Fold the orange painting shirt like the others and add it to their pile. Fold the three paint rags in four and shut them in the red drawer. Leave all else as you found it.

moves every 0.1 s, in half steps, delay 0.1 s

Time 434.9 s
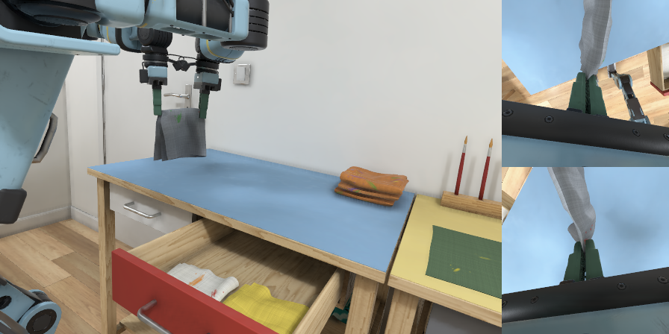C514 R463523486495600498463500593004e491469415 L431523474504600502536500407003e360461507

B500500474
B500500462
B500500452
B500500443
B500500436
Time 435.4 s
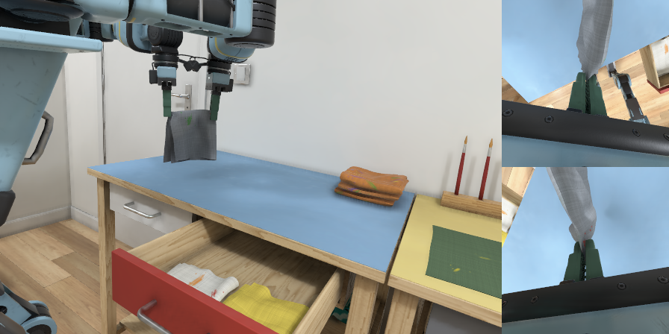C514 R474523476495600499474500596004e494469402 L441523467504600501525500403003e375461509

B500500430
B500500426
B500500423
L498500499499500497500 B500500423
B500500425
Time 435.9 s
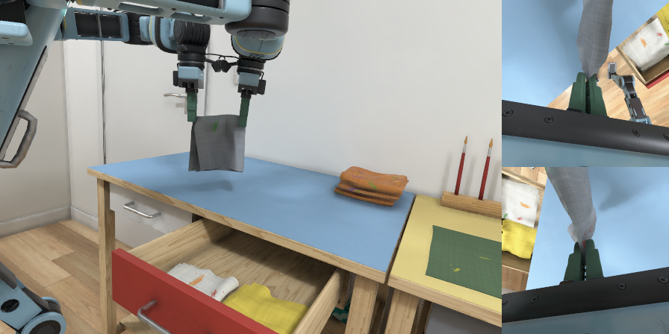C514 R496523447495600500500500600004e496469370 L463523447505600500499500400003e409460505

B500500429
L500500500 B500500434
B500500442
B500500450
B500500459
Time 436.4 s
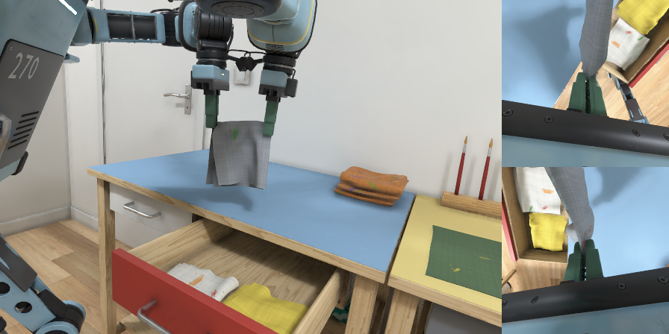C514 R510523414495600502526499596004e489469340 L477523423506600499473500404003e441461493

B500500470
B500500482
hold
hold
B500500500
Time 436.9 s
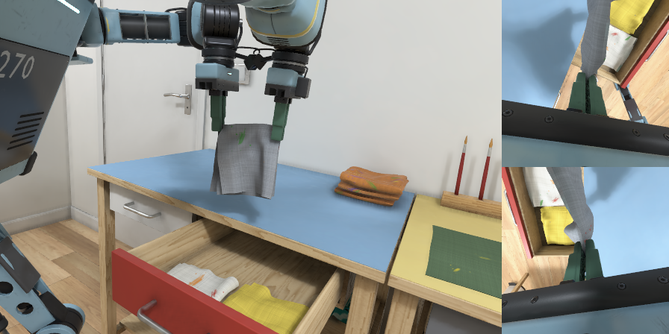C514 R513523401495600502536499593004e485469329 L481523413505600498463500407003e451461486

hold
hold
hold
hold
hold
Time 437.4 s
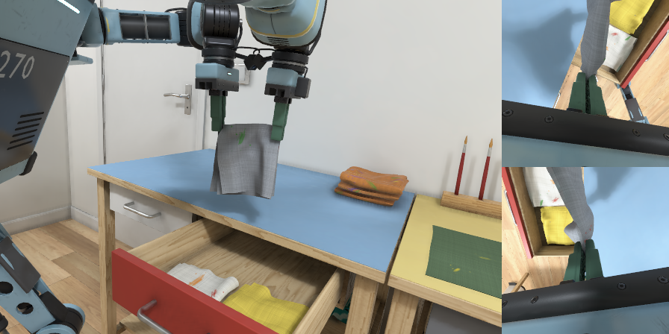C514 R513523401495600502536500593004e485469329 L481523413505600498463500407003e451461486

hold
hold
hold
hold
hold
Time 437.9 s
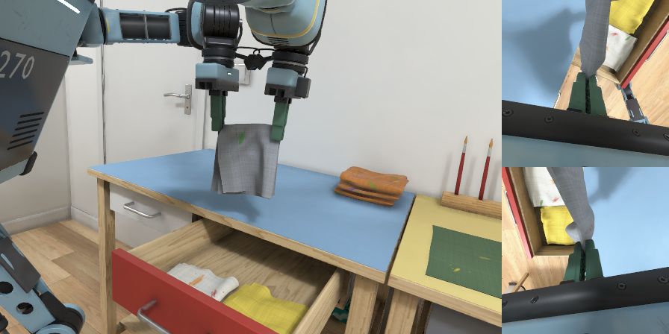C514 R513523401495600502536500593004e485469329 L481523413505600498463500407003e451461486

hold
hold
hold
hold
hold
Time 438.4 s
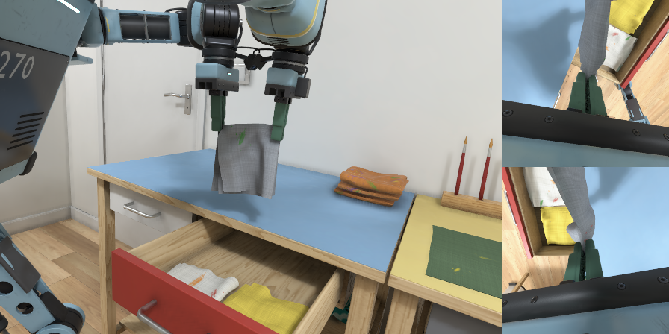C514 R513523401495600502536500593004e485469329 L481523413505600498463500407003e451461486

hold
hold
hold
hold
hold
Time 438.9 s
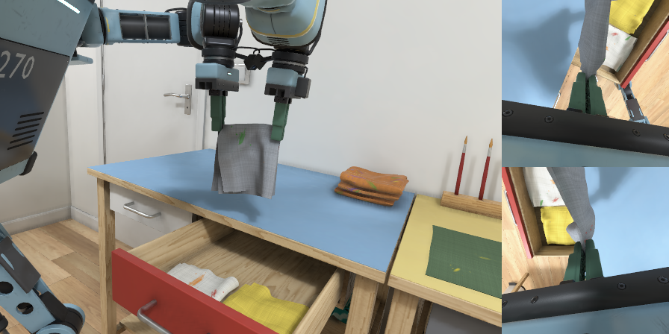C514 R513523401495600502536500593004e485469329 L481523413505600498463500407003e451461486

hold
hold
hold
hold
hold
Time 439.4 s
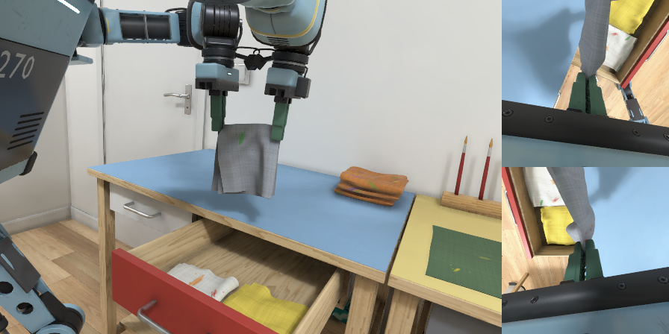C514 R513523401495600502536500593004e485469329 L481523413505600498463500407003e451461486

hold
hold
hold
R511510479503504499500 L512510484500504500500
R519520458506508499500 L525520466503508499500
R524524446507510497500 L531524458503510499500
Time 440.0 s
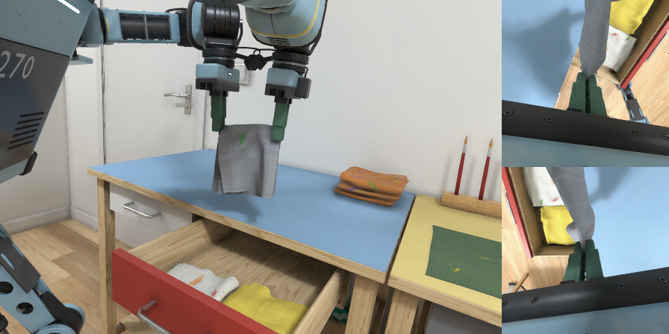C514 R513524399496600503537499593004e485469327 L482524412505600498462500407003e452461485

R525522447507512497500 L531522458503510499500
R523522451506512499500 L529522461501508498500
R522522453506510499500 L529522461501508498500
R525522452505510496500e494508449 L529522461501510498500
R525524452507510497500e493508454 L529524461503510499500
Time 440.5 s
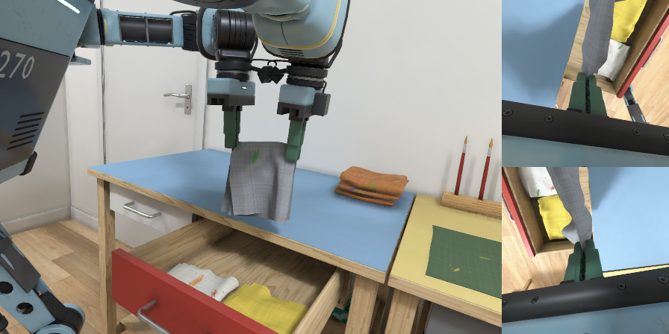C514 R520530385498600509546493589004e485474313 L490531401506600500455502411003e459465472

R522530464509508496500e493516458 L525530471504506498500
R519538477511506493500 L523538481502504497500
R520542482511506493500 L523542489502504497500
R520540482511506493500 L523540489504504498500e506514471
R520542482511506493500 L523542486504506498500
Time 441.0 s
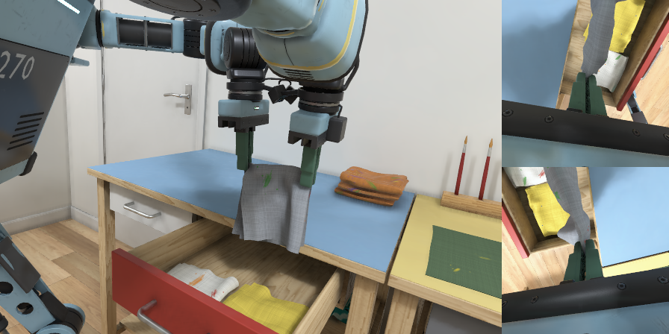C514 R526539376504598517551483584004e483479302 L497539394507600502449505414003e462471462

R519542484512504491500 L522540488505506496500
R516540493512504491500 L518540497
R512538503511504493500 L514538504504500498500
R511538509511502493500 L512538507505502496500
R512540507512502491500 L511540509
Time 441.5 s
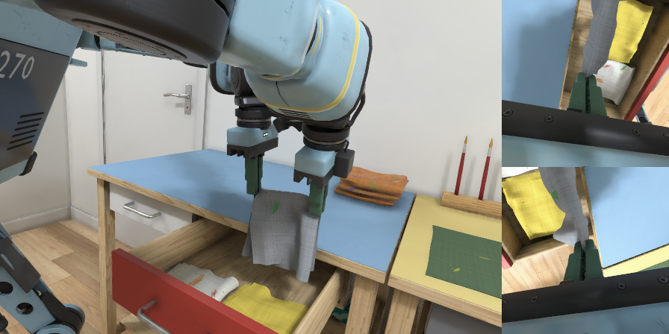C514 R531551374512595528553470579004e481486296 L502551392509599506447510416003e463476455

R513538506512502491500 L514540508504502498500
R510536506511502493500e493520496 L512538507504500498500
R507522504 L509522505
hold
hold
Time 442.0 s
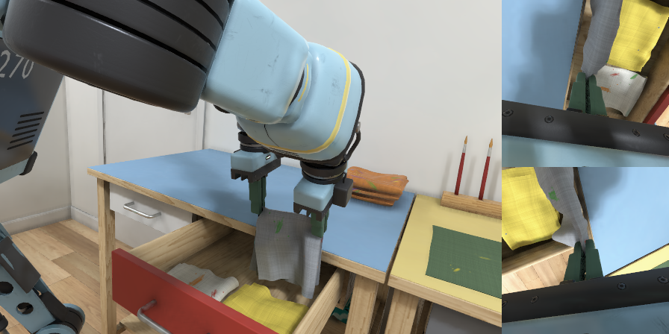C514 R534560375518591536552460575004e479492295 L505560394512599509446514417003e463482453

hold
hold
hold
hold
hold
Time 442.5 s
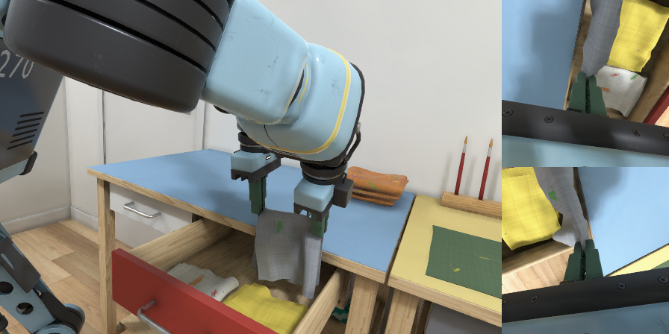C514 R534560375518591536552460576004e479492295 L505560394512599509446514417003e463482453

hold
hold
hold
hold
hold
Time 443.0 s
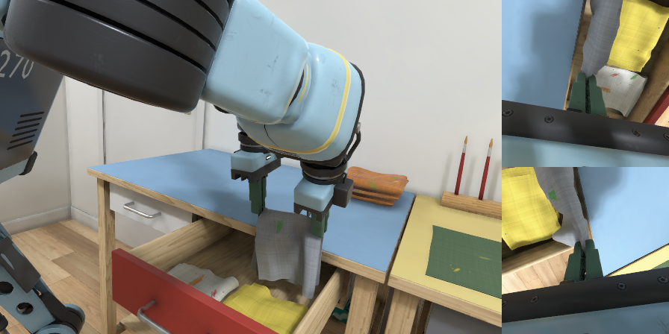C514 R534560375518592536552460576004e479492295 L505560394512599509446514417003e463482453

hold
hold
hold
hold
hold
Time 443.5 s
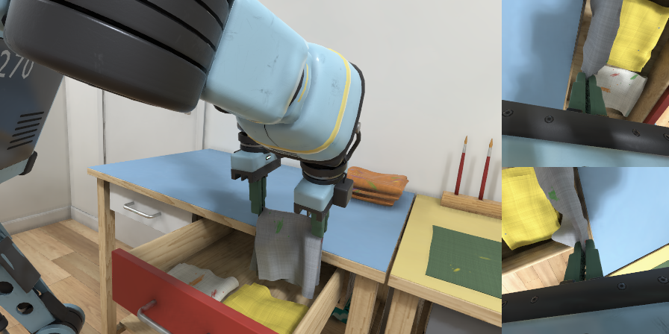C514 R534560375518592536552460576004e479492295 L505560394512599509446514417003e463482453

hold
R505508508503500499500 L505506508501502498500
R509514515 L509514515
R510516518503502499500 L512518519503500499500
R510514518502502497500 L511516516
R507514511 L505514510501500498500
